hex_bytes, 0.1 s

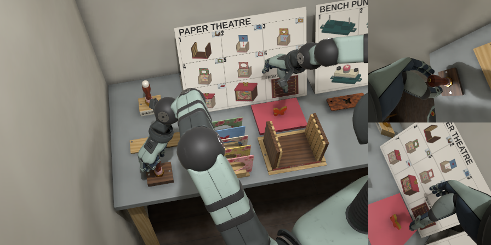R 214 902 775, 0 100 0, -51 0 86, 81, tips 13 -10 103, 18 89 104, 3 90 105, -11 90 102. L -156 954 538, 14 99 10, 75 -17 64, 35, tips 13 -16 104, 20 -63 105, 5 -63 105, -9 -34 55. Base. Camera 1856, -6 82 57, 100 8 0

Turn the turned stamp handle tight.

8008008008008008000008008008008008008008008008008008008008048047FD8008008009EE8017D880080082C80080083E803800800800800800800
